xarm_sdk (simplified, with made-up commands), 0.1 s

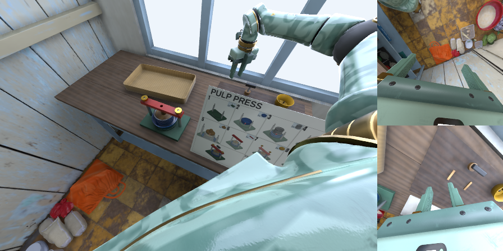R 516 -487 169, -2 1 -100, -12 -99 -1, 36. L 326 553 330, 0 0 -100, 0 100 0, 110. Base. Head -28 58. Camera 153 -32 556, 47 -25 -85, -47 -88 0
right.set_servo_cartesian([516.3, -486.7, 169.4, -179.3, 1.0, -6.8])
right.set_gripper_position(282)
left.set_servo_cartesian([326.2, 553.4, 330.1, -179.9, -0.1, -180.0])
left.set_gripper_position(850)
base.move(0.0, 0.0, 0.0)
head.move(-28.1, 58.0)

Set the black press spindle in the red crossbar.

right.set_servo_cartesian([505.0, -545.0, 156.9, -179.5, 0.6, 13.7])
left.set_servo_cartesian([326.0, 553.4, 330.2, -180.0, -0.2, -180.0])
base.move(-0.1, 0.0, 0.0)
head.move(-27.9, 58.0)
